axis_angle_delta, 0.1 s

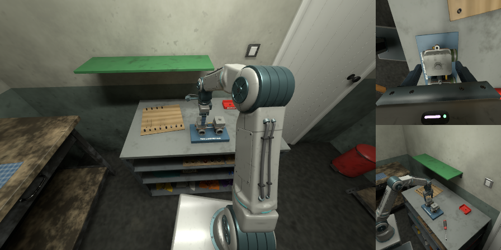R 566 150 151, -1 0 -100, 98 19 0, 80. Camera 3 161 672, 69 9 -72, 13 -99 0

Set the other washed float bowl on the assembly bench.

position: 0.0 0.0 -1.5; rotation: -0.67 -0.22 -0.71 0.7
